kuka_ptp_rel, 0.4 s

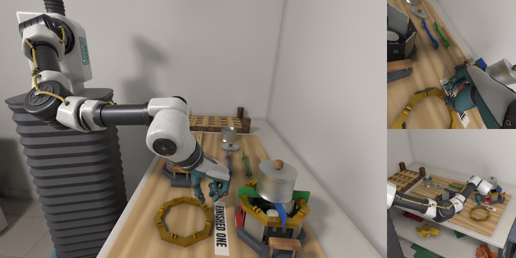R joints 22 52 64 70 -65 -40, 473 -583 60, 0 0 -100, 96 26 0, 17, tips 15 31 124, 24 63 125, 6 63 125, -10 40 66, -21 39 60. Torso joints 423. Base. Camera 353 -969 391, 19 92 -35, 98 -20 1

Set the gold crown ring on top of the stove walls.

PTP_REL {A1 0.51, A2 -0.97, A3 -1.75, A4 -0.41, A5 0.61, A6 -1.44}
GRIP(17.0)
